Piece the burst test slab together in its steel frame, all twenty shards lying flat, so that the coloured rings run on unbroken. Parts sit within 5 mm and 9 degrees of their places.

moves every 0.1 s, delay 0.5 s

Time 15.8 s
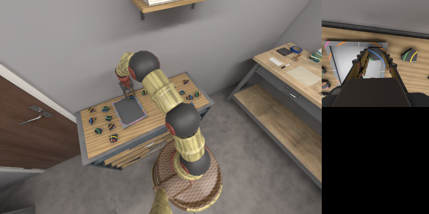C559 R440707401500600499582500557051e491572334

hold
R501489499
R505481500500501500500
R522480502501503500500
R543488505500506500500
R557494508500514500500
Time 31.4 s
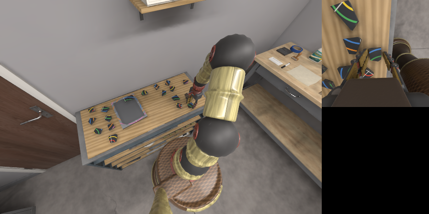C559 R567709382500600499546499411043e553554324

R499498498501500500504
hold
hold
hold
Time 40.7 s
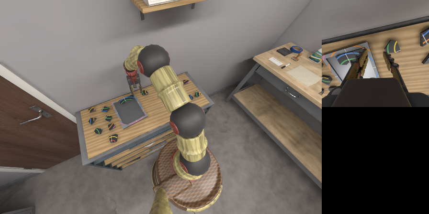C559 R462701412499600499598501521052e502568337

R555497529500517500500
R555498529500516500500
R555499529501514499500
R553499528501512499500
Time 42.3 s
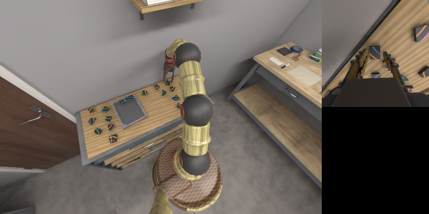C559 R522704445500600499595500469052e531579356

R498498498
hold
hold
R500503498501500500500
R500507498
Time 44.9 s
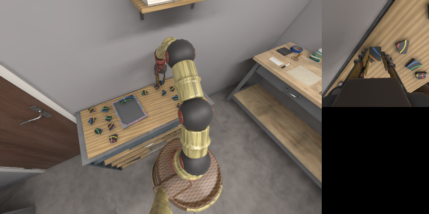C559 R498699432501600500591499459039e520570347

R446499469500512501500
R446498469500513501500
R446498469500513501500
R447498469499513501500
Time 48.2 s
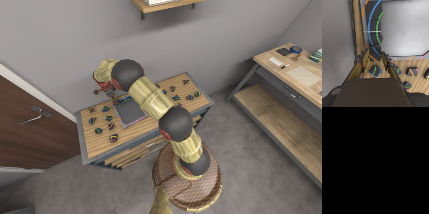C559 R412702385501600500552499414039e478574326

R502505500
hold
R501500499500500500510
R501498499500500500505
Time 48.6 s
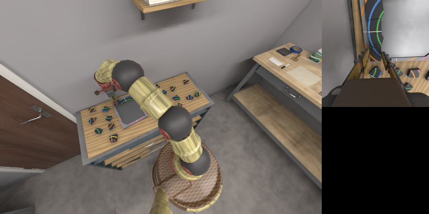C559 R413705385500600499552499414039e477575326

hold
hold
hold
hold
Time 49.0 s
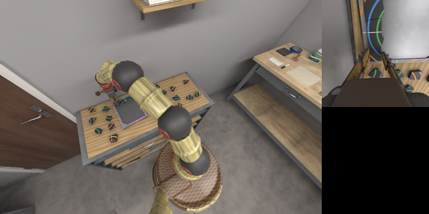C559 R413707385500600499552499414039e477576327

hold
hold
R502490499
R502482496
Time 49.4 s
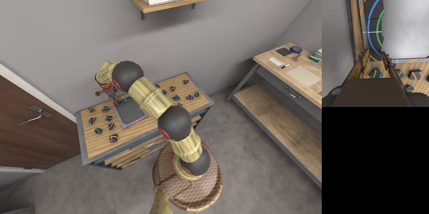C559 R413707385501600499552499414044e477577327

R503481478500501500500
R506488457500502500525
R507494443500503500500
R507497438500504500500
R507499437500506500500
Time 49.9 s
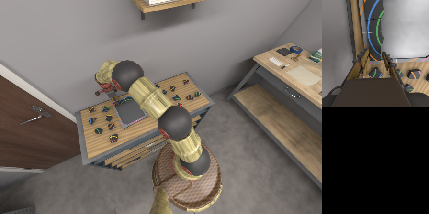C559 R413703384500600499551499414044e478574326

R507499438500506500500
R507498438499506500500
R507498437499505500500
R507499437499505500500
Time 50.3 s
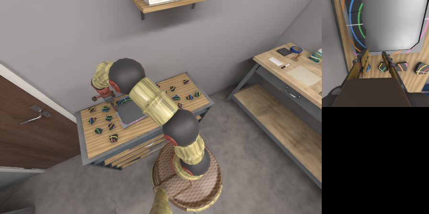C559 R415701364500600500548500412048e480565314

R506500440499505499500
R506502448499504499500
R505504458499502500500
R504506472
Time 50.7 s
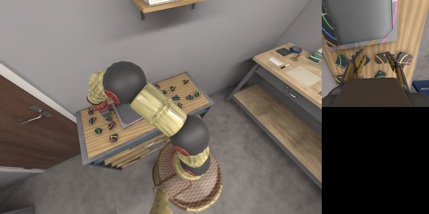C559 R417701338500600501540500408069e483557301

R502507485
R501504495499501500500
hold
hold
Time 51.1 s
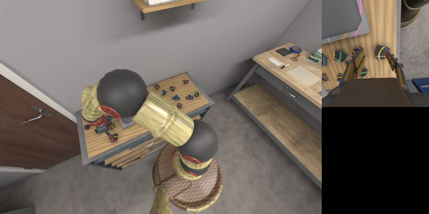C559 R419702316501600501535501406069e484554291

hold
R501502499
R501506500500499501500
R501508500
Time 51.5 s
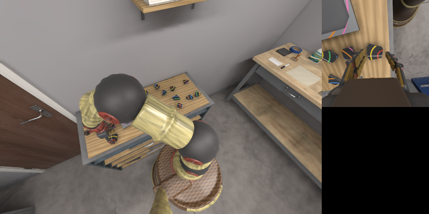C559 R420705312501600500534500406069e484555289

R501506500500500500482
R501504499
hold
hold
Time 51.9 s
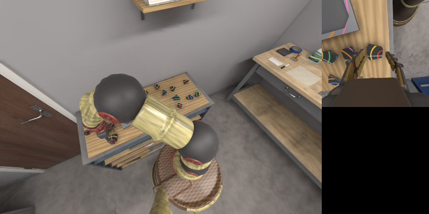C559 R419706312501600500535500406069e483556290

hold
R502499500
hold
hold
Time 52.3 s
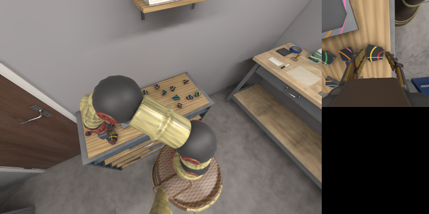C559 R419709312501600500535500406066e481557290

R501490500500500501493
R502480503500500501504
R506474518500499500500
R511477536500498499500
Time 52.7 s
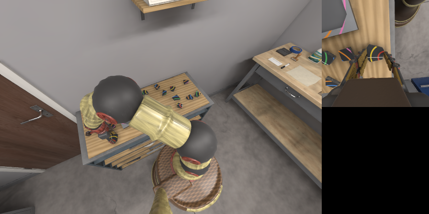C559 R419709312501600500535500406056e481557290

R514485552500496500500
R515493560500495500500
R517498563500494500500
R517498563501494499500
R516497562502494500500
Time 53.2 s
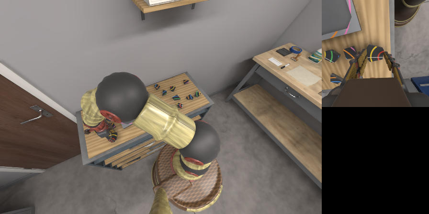C559 R421701318500600500536500407056e487553293

R517498561502494500500
R517499561501494500500
R516499561501494500500
R514500554501495500500
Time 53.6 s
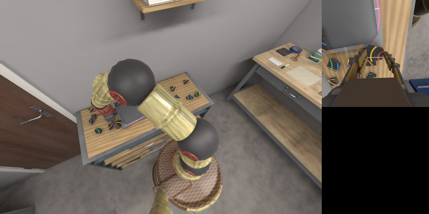C559 R427699342500600498543498410056e489555304

R513502543
R508504528
R505505515
R502503505
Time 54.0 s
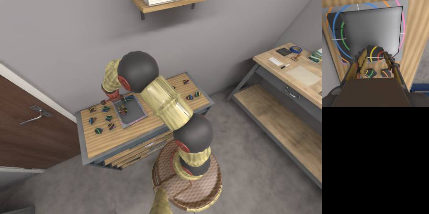C559 R433699368500600498550499413056e491560317

R502500500501499500500
hold
hold
R501498500
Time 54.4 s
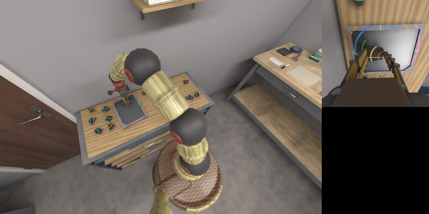C559 R437701384500600499553499415056e491564324

hold
hold
hold
R501499499500501500500
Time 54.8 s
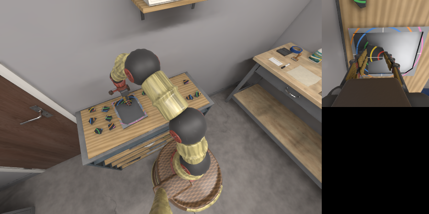C559 R437702385500600500554500416056e491564324

R500501500
R500504500
R501504500
R501503500
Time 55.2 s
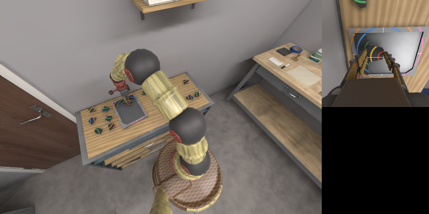C559 R437702385500600500554500416056e491564324

R501502501
R501502501
R501502500
hold
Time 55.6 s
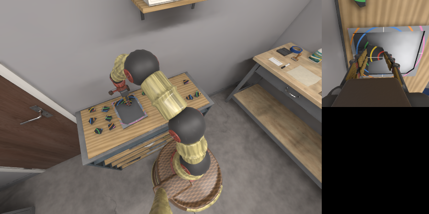C559 R437704385500600499553499415056e490565325

R501499500500500500510
R502498500500500500506
hold
hold
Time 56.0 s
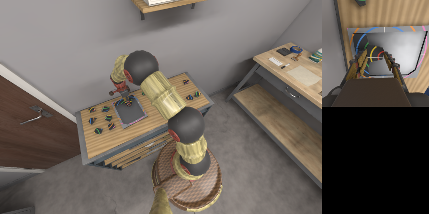C559 R437706385500600499553499415056e490566326

R501498499
hold
hold
hold
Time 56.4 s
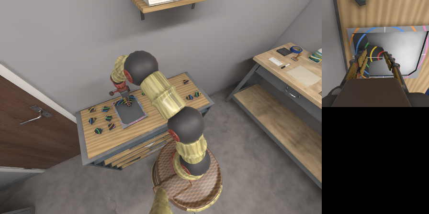C559 R437706385500600499553499415062e490567326

R504490500
R509483501
R528484505500497500500
R549492508500493500519
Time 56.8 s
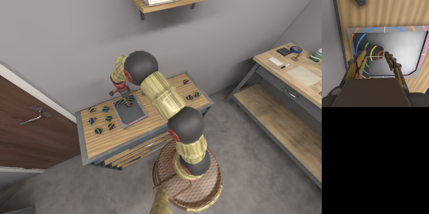C559 R437706385500600499553499415062e490567326

R563497511500486500500
R566498512500480500500
R567499512500472499500
R566499512501467499500
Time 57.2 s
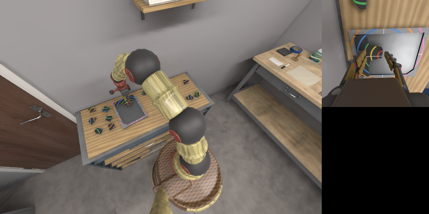C559 R442701386501600500554499416062e494563325

R566498512501464499500
R567499512500464499500
R567498513500464499500
R568499512500464499500
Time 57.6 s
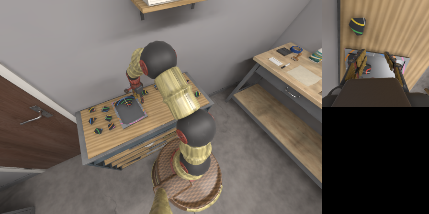C559 R467701391500600499576500434066e506558326

R567498512501463499500
R567499512501463499500
R567499512501464498500
R567499512500464498500
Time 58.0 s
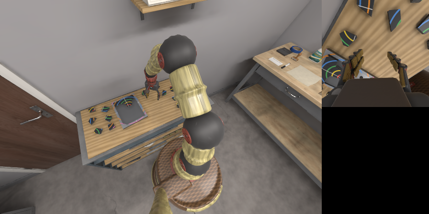C559 R495701396499600500598501481081e520555328

R566499512500464499500
R566499513500464499500
R566498513501464499500
R566498512501465499500
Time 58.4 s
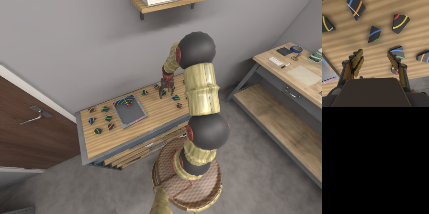C559 R525701402499600500592501539081e532555330

R566498511501470499500
R564499511501476498500
R557501511501484498500
R546504508500491499500
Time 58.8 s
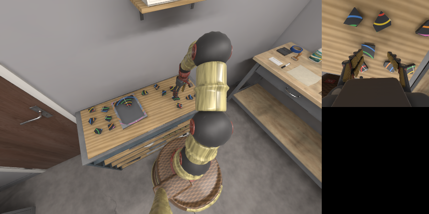C559 R553701407498600499560502580081e545557333

R530507505500496499500
R515508503
R505505501
hold
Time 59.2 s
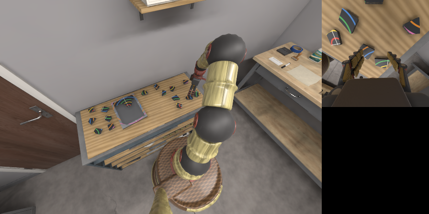C559 R578702412498600499532501595081e557561336

hold
hold
hold
hold
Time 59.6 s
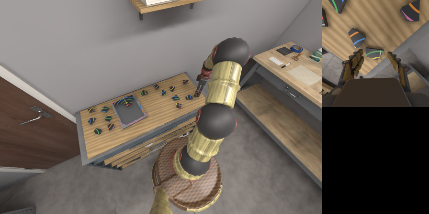C559 R584705413498600499530501595081e562565339

R498498499
R497498498
R498498498
hold
hold
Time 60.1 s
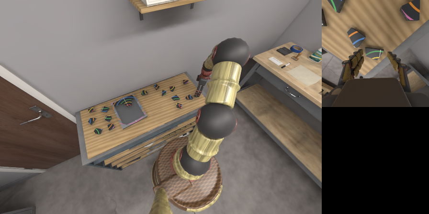C559 R584705413499600499530501595081e562565339

R500503498500499499500
R500507498
R499508498
R499506499501500500482
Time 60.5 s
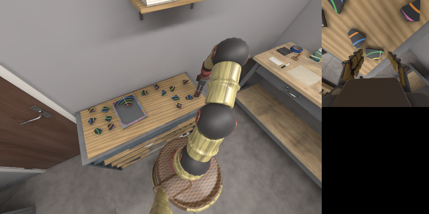C559 R584705413499600499530501595081e562564339

R499503498
R500501498
R500498499500500500500
hold
hold
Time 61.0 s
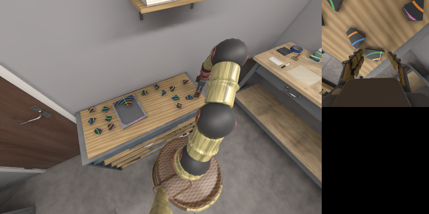C559 R584708413500600499529501596081e562566340

hold
hold
R500498499500500500493
R500497499500500500504
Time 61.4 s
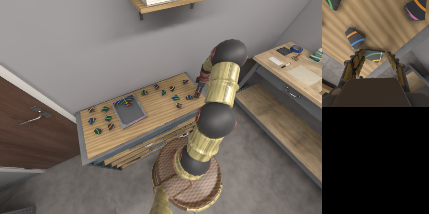C559 R584709413499600499529501596068e562566340

R499488499
R495479498
R478474494500503500500
R457478490500508500500
R442485489500516499500
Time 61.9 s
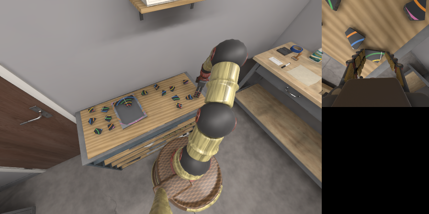C559 R584709413499600499529501596068e562567340

R435494488500523500500
R433498488500530501500
R434499488500535501500
R434499487499537501500
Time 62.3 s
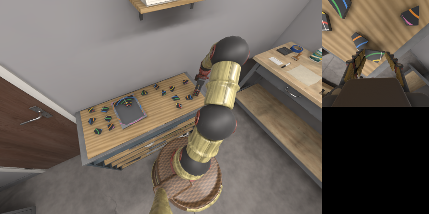C559 R574701411500600500534500594068e556560335

R433499486500537501500
R432498486500537502500
R433498487500537502500
R433498488500537501500
